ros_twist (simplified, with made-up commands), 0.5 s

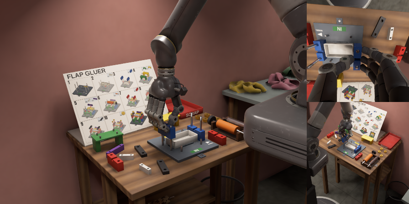R 563 35 110, 0 5 -100, 11 99 5, 16, tips 0 -22 176, 30 17 178, 0 17 177, -30 17 178. Base. Camera -238 735 547, 74 -60 -32, -64 -77 -4

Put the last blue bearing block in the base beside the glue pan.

twist: {linear: {x: 0.000, y: -0.002, z: -0.097}, angular: {x: -0.01, y: -0.02, z: 0.00}}
gripper: {position: 0.001}
thumb: {thumb_x: 0.000, thumb_y: 0.000, thumb_z: 0.000}
index: {index_x: 0.000, index_y: 0.000, index_z: 0.000}
middle: {middle_x: 0.000, middle_y: 0.000, middle_z: 0.000}
ring: {ring_x: 0.000, ring_y: 0.000, ring_z: 0.000}
cmd_vel: {linear: {x: 0.000, y: 0.000}, angular: {z: 0.000}}
